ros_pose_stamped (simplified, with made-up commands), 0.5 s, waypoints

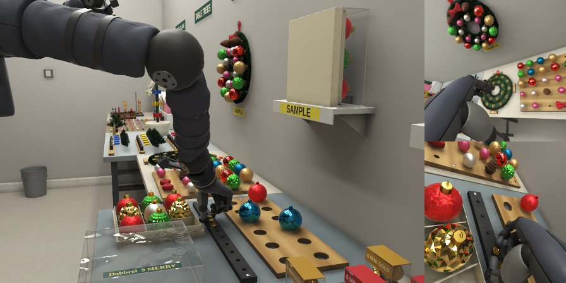R 520 -290 -4, 0 0 -100, 95 30 0, 10, tips 17 29 106, 17 65 108, 6 43 74, -10 40 66, -21 39 60. L 559 170 427, 0 0 -100, -100 0 0, 96, tips 15 12 123, 21 -106 124, 4 -106 125, -13 -107 122, -28 -104 102. Base. Camera -111 -965 377, 68 72 -18, 73 -69 0
right_pose: {position: {x: 0.5196, y: -0.2900, z: -0.0041}, orientation: {x: -0.591, y: -0.807, z: 0.000, w: 0.002}}
right_gripper: {position: 0.0101}
right_thumb: {thumb_x: 0.0172, thumb_y: 0.0292, thumb_z: 0.1059}
right_index: {index_x: 0.0174, index_y: 0.0655, index_z: 0.1075}
right_middle: {middle_x: 0.0060, middle_y: 0.0431, middle_z: 0.0737}
right_ring: {ring_x: -0.0095, ring_y: 0.0401, ring_z: 0.0657}
right_little: {little_x: -0.0211, little_y: 0.0393, little_z: 0.0596}
left_pose: {position: {x: 0.5590, y: 0.1698, z: 0.4273}, orientation: {x: 0.707, y: -0.707, z: -0.001, w: 0.001}}
left_gripper: {position: 0.0960}
left_thumb: {thumb_x: 0.0151, thumb_y: 0.0120, thumb_z: 0.1231}
left_index: {index_x: 0.0211, index_y: -0.1057, index_z: 0.1242}
left_middle: {middle_x: 0.0040, middle_y: -0.1062, middle_z: 0.1253}
left_ring: {ring_x: -0.0125, ring_y: -0.1069, ring_z: 0.1215}
left_little: {little_x: -0.0281, little_y: -0.1044, little_z: 0.1022}
base: {forward: 0.0000, left: 0.0000, turn_left: 0.000}

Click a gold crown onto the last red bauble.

right_pose: {position: {x: 0.5198, y: -0.2898, z: -0.0043}, orientation: {x: -0.591, y: -0.807, z: -0.001, w: 0.001}}
right_gripper: {position: 0.0023}
right_thumb: {thumb_x: 0.0172, thumb_y: 0.0342, thumb_z: 0.1059}
right_index: {index_x: 0.0177, index_y: 0.0588, index_z: 0.1076}
right_middle: {middle_x: 0.0060, middle_y: 0.0432, middle_z: 0.0740}
right_little: {little_x: -0.0209, little_y: 0.0393, little_z: 0.0597}
left_pose: {position: {x: 0.5588, y: 0.1699, z: 0.4274}, orientation: {x: 0.707, y: -0.707, z: -0.001, w: 0.001}}
